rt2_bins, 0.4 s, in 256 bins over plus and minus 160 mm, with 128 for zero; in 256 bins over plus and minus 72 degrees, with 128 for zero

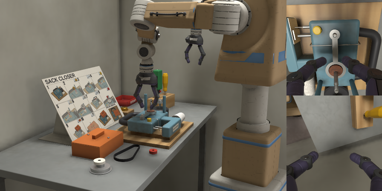R 484 -398 250, 5 -2 -100, 99 -14 5, 58, tips 0 -38 146, 0 37 147. L 427 131 123, 1 -3 -100, 98 21 0, 27, tips 0 22 146, 0 -22 147. Base. Camera -436 1338 512, 57 -79 -23, -81 -59 0

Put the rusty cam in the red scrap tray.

0 128 128 128 128 128 128 137 128 128 128 128 128 128 131 126 102 129 129 128 199 128 128 128 128 128 128 128 128 128
